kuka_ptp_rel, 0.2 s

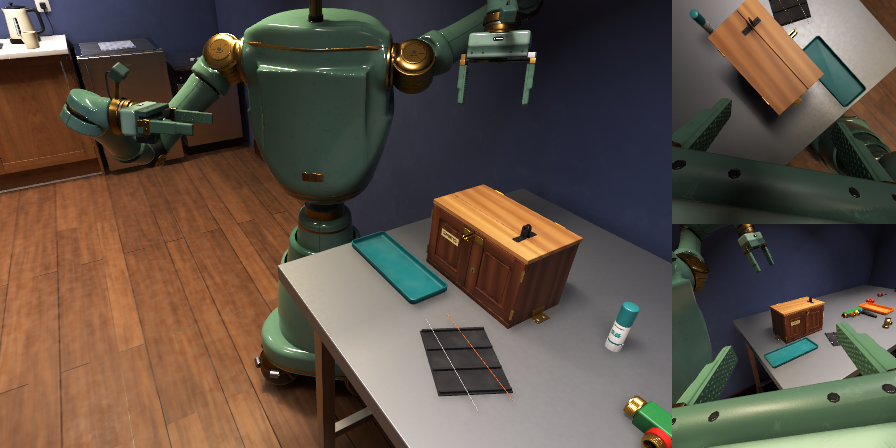R joints 47 32 -10 99 -90 104 -91, 458 -149 1168, -14 99 -9, 98 15 16, 110. L joints 57 128 -22 134 -84 87 -19, 300 405 1199, 40 0 -92, -27 -96 -11, 110. Torso joints 324. Camera 1214 256 1450, -84 -15 -53, -18 98 0

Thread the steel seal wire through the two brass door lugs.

R: PTP_REL {A1 0.02, A2 -0.01, A3 -0.06, A4 -0.11, A5 -0.02, A6 0.01, A7 -0.09}
L: PTP_REL {A1 -0.10, A2 -0.07, A3 0.00, A4 -0.02, A5 -0.06, A6 -0.06, A7 0.06}
